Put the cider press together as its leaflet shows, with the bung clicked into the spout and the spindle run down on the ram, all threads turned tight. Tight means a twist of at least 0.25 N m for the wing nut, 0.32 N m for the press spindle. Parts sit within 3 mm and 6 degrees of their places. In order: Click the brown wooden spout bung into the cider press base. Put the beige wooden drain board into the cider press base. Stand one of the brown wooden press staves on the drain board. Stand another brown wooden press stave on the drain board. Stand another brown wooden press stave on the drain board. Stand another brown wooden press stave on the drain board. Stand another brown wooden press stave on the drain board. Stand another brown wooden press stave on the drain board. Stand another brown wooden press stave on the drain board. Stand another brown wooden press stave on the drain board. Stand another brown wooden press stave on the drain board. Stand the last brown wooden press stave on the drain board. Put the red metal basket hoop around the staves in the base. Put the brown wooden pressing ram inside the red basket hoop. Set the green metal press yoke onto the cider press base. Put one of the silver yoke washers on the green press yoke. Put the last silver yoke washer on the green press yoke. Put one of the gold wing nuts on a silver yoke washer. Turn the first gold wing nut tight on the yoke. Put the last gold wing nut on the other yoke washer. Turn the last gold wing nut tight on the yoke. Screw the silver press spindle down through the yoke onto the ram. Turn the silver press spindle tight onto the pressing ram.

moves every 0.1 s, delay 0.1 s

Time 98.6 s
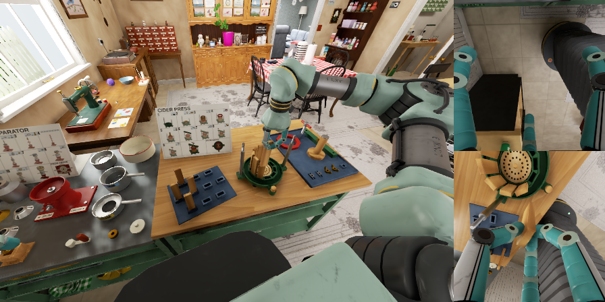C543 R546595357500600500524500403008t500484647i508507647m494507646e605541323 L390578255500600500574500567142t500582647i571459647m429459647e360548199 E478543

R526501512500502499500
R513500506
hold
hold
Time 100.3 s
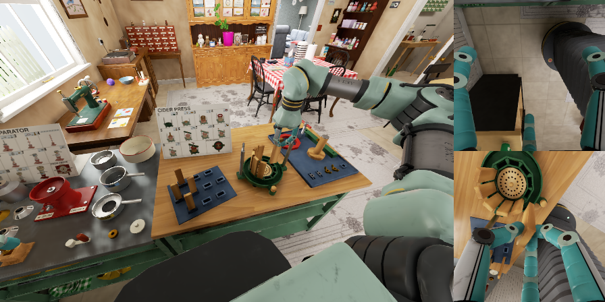C544 R555597361501600502522502402008t500484647i508507647m494507646e611543319 L390578255500600500574500567142t500582647i571459647m429459647e360548199 E478543

R499548501
R500554500
R500555500
R501550499
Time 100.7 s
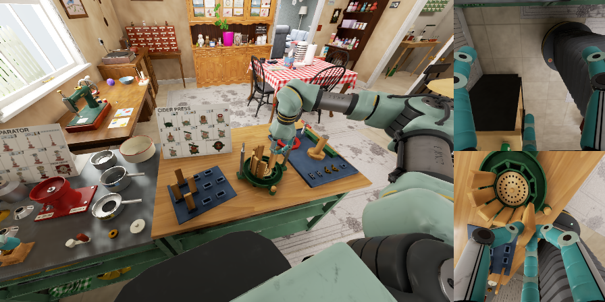C544 R554611362503600506522505403008t500484647i508507647m494507646e611548320 L390578255500600500574500567142t500582647i571459647m429459647e360548199 E478543

R501539499
R500528498
R500520499
R500517499
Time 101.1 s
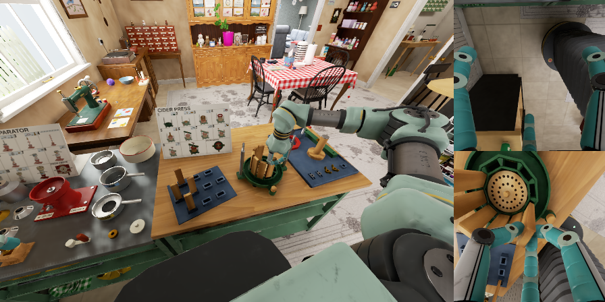C544 R554626362503600506522505403008t500484647i508507647m494507646e611555320 L390578255500600500574500567142t500582647i571459647m429459647e360548199 E478543

R500515499
R501513499
R501508499
hold
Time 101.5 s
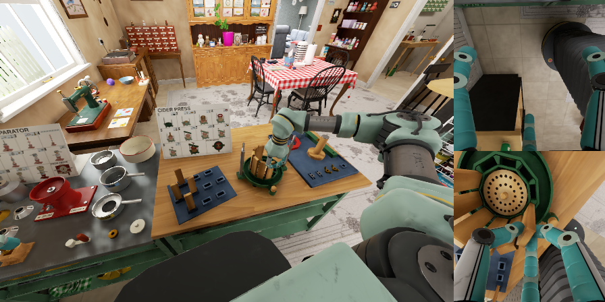C544 R554631362503600506522506403008t500484647i508507647m494507646e610557321 L390578255500600500574500567142t500582647i571459647m429459647e360548199 E478543

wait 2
Rt500499500i500498500m499499501
R500499499t500501500i499500500m501500500
R500495499t500499500i501501500m499501500
R499489498t500498499i502501499m498501499
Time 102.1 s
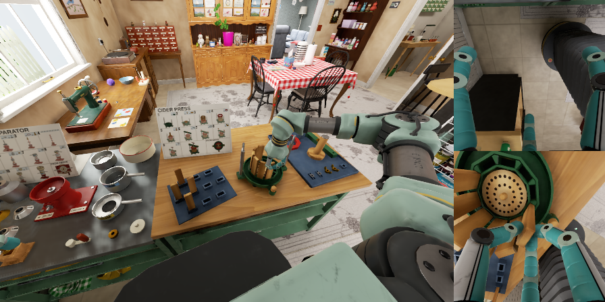C543 R554632362503600506522506403010t500482648i508507647m494507646e610558321 L390578255500600500574500567142t500582647i571459647m429459647e360548199 E478543

R493479493t500497499i504502499m496501499
R485470485500499500500t500493499i510504500m490504500
R471464474499497500500t500492500i513505500m486506501
R458463466499495500500t500496500m489504501
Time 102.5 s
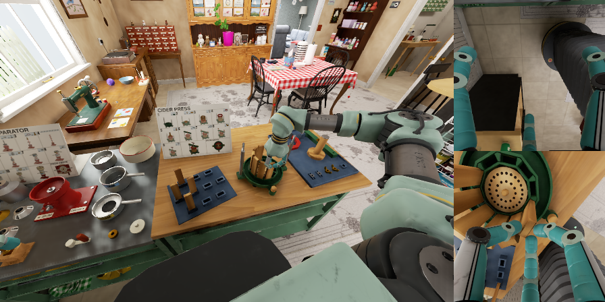C544 R552627360503600506522506403018t500478647i512510646m490509645e610556321 L390578255500600500574500567142t500582647i571459647m429459647e360548199 E478543

R445468463498494500500m493502501
R435475465498493500500e454486530
R427485472498493500500i501500500
R422493479498493501500m499500500
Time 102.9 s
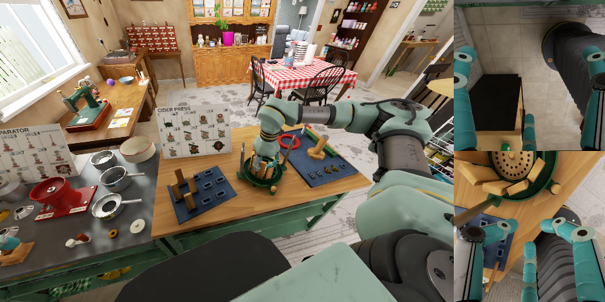C543 R536617350502600505528504404035t500474647i522513646m479513646e602551327 L390578255500600500574500567142t500582647i571459647m429459647e360548199 E478543

R419501486498493501500
R417506491498493501500
R417511496498493501500
R417515500498493501500
